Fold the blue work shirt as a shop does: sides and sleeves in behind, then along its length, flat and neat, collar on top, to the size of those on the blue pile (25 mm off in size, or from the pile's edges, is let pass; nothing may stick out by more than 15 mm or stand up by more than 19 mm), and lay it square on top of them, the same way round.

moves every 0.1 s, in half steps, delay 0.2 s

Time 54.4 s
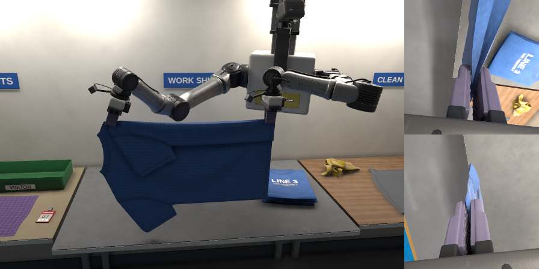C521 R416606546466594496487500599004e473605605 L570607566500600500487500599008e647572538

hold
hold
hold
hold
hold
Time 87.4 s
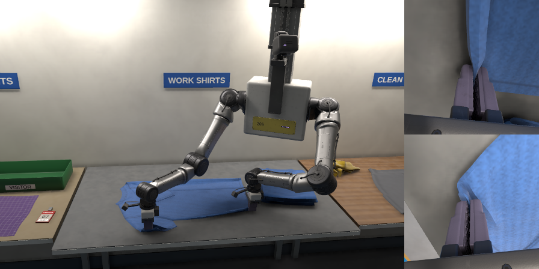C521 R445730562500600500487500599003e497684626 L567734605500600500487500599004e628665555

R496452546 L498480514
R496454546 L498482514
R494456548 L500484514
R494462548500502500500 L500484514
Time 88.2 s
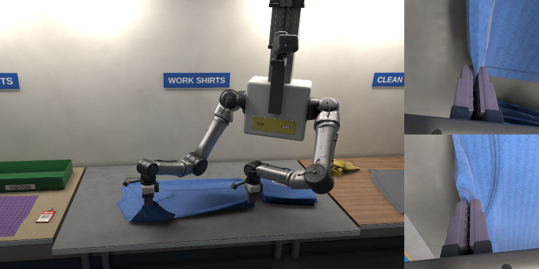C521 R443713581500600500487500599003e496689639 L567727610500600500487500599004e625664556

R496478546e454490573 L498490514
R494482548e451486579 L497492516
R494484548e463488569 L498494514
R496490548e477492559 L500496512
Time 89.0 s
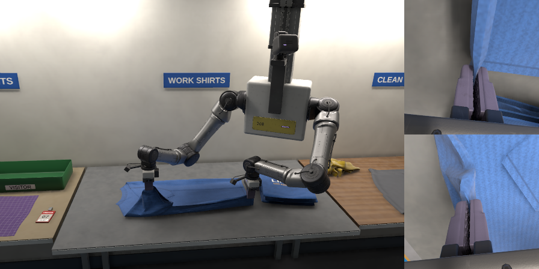C521 R441705602500600500487500599003e484687666 L566724616500600500487500599004e622665558

R494510548e484482564 L500502512
R496514548e486482565 L500504512
R496516548e488478565 L500506514
R496520548e491476563 L498508514
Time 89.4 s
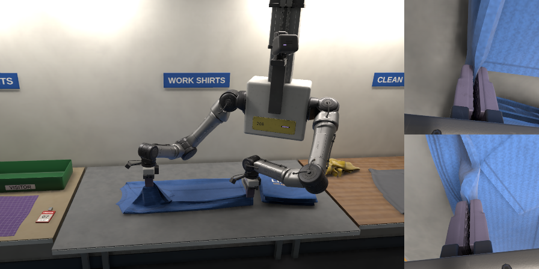C521 R440707611500600500487500599003e481684676 L566724619500600500487500599004e621666559

R494524548e493476560 L498508514
R494530548e503486551 L498510512
R496532548 L500510512
R496534546 L500512512
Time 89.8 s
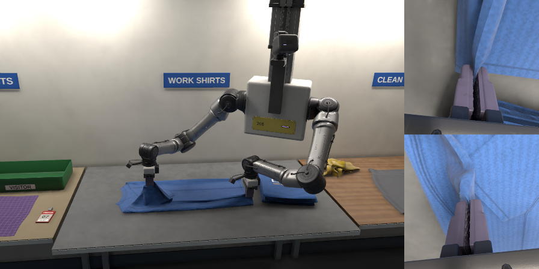C521 R438712623500600500487500599003e479679692 L565726622500600500487500599004e619668561

R496538548 L500514514
R494540548 L498514514
R496544548 L498516514
R496544546 L500516512
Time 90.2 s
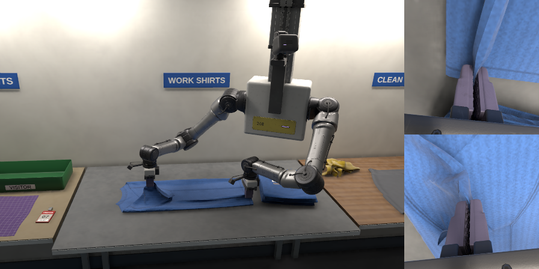C521 R437719631500600500487500599003e483679698 L565728624500600500487500599004e618670563

R495544542 L500516512
R496540536 L498516510
R497534530 L499516508
R498524520 L499512504
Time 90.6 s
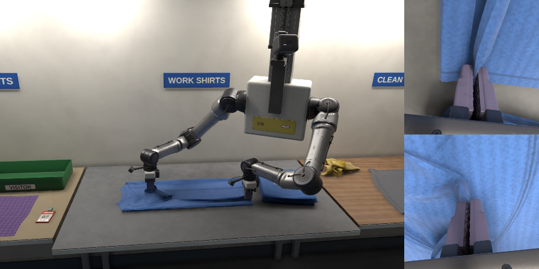C521 R436728641500600500488500599003e487680704 L565732627500600500487500599004e617672565

R498518514 L500508502
L500504502
hold
R500500500
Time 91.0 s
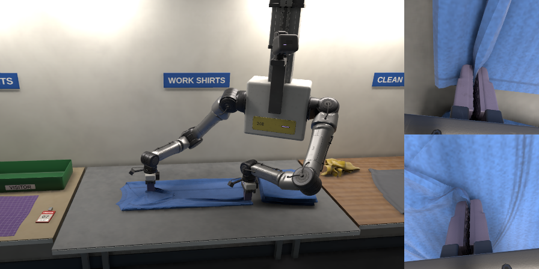C521 R436733645500600500488500599003e489680706 L565734628500600500487500599004e617673567

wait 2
R499496504 L500498502
R499494506 L499496506
R498494510 L500494512
R498498512 L500496514
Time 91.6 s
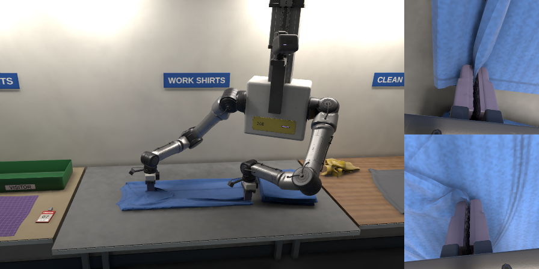C521 R436733645500600500488500599003e489680707 L565734628500600500487500599004e617673567

R500502512 L498502512
R500506510 L498506510e491500505
hold
R500504502500500500511 L500502502500500502510
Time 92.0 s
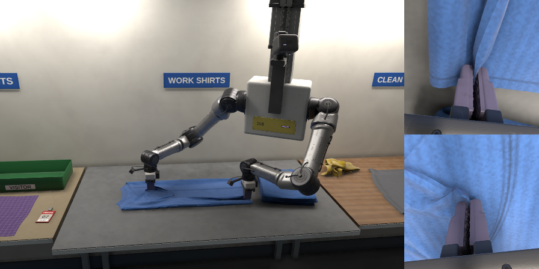C521 R436733648500600500488500599003e490680708 L564734631500600500487500599004e616674568

R499502504 L500502502
R499500508500500500525 L499502506500500500524
R498498512 L498500512
R498498514500500500531 L498498514500500500523
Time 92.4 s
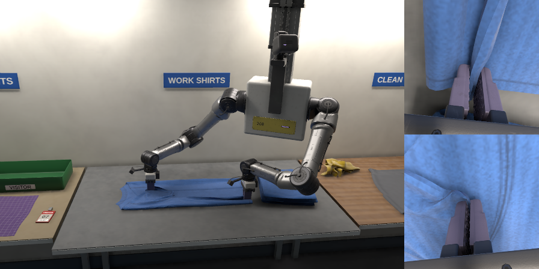C521 R435733649500600500487500599007e490680709 L564734631500600500487500599014e615674569

R499500516 L497498516
R499500516500500500525 L499500518500500500518
R499500516 L499500518
R497498516500500500509 L497500516500500500506
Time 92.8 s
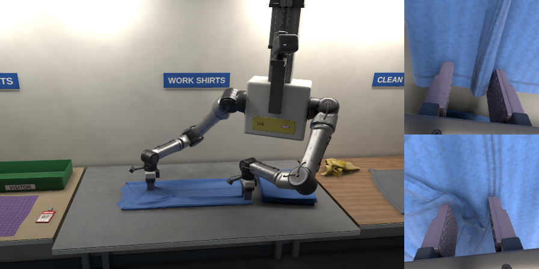C521 R435733652500600500488500599043e491679711 L564734634500600500487500599046e614675571

R498498514 L498498512
R498500512 L498498510
R498498510 L498498510
R499496508 L498496510
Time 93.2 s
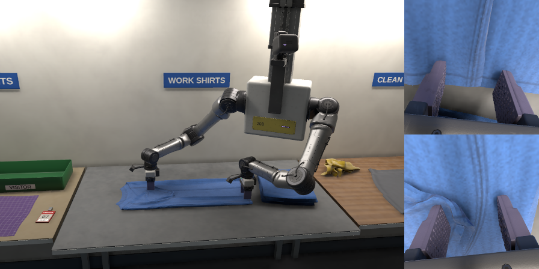C521 R435733655500600500488500599056e492678713 L563734638500600500487500599056e612676573

R499490508 L498492510
R501488508 L501486508
R501482508 L501482508
R499480506 L499480506
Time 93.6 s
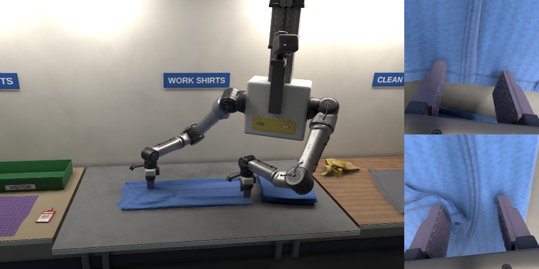C521 R434731657500600500488500599056e492677714 L563732640500600500487500599056e611676574

R497486504 L500486502
hold
hold
hold
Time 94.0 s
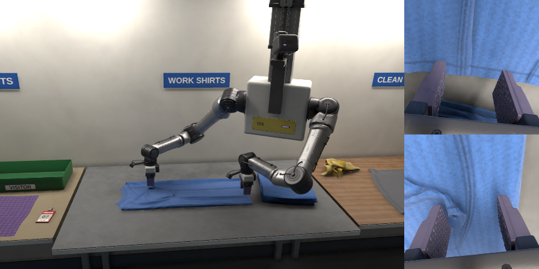C521 R434728658500600500488500599056e492676716 L563729641500600500487500599056e610676574

hold
R500494500 L498494500e494490499
R500482500e498482502 L500482500e494480499
R500468500e498468502 L500470500e498468500
R500458500e500460500 L500458500e500460502
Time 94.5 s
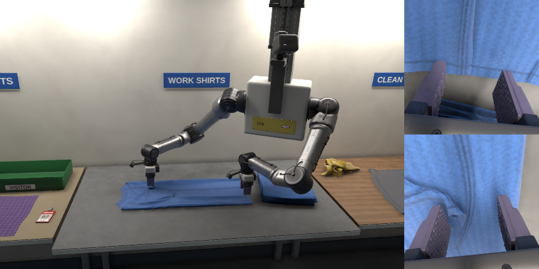C521 R434728658500600500488500599056e492675716 L563728640500600500487500599056e610674574

R500450500e500454502 L500448500e498454500
R500450500e498454502 L500450500e498456500
R500454500e498456500 L498456500e498458502
R500458500e500458500 L500460500e500458502
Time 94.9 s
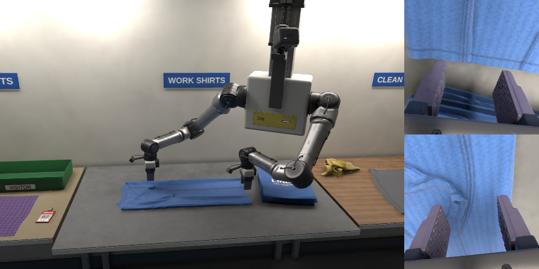C521 R434719658500600500488500599056e491668716 L563720640500600500487500599056e610667574

R500460500e500458500 L500458500e500458502
R500458500e500458500 L500458500e500458502
R500458500e500458500 L500458500e500458502
R500458500e500458500 L500458500e500458500
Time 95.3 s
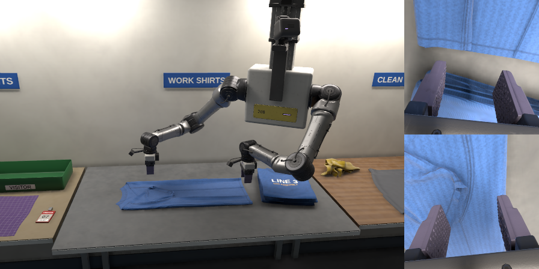C521 R434710658500600500488500599056e491659716 L563711640500600500487500599056e610658573

R500458500e500458500 L500458500e500458500
R500460500e500458500 L500460500e500458502
R500460500e500458500 L500458500e500458502
R500458500e500458500 L500458500e500458500
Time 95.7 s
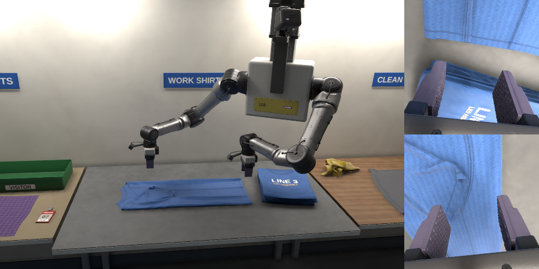C521 R434701658500600500488500599056e491650716 L563702640500600500487500599056e610649573

R500458500e500458500 L500458500e500458500
R500460500e500458498 L500462500e500458502
R500468500e503460496 L500468500e502460502
R500480500e502472498 L500478500e502470502
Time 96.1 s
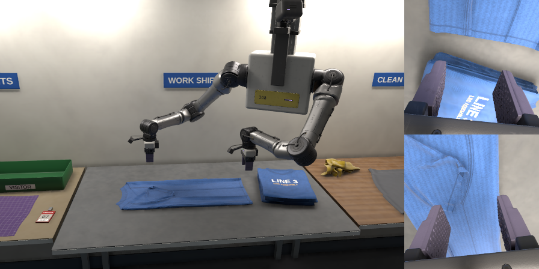C521 R434691658500600500488500599056e491639716 L563692640500600500487500599056e610638574

hold
hold
hold
L500498500
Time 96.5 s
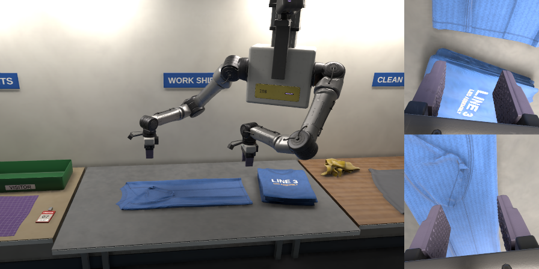C521 R434687658500600500488500599056e492635716 L563688640500600500487500599056e610634574

hold
R502498498500500500503
R509498495 L504500499
R519500493500500500509 L507502495500502500500
R534502490 L512502490500506500500
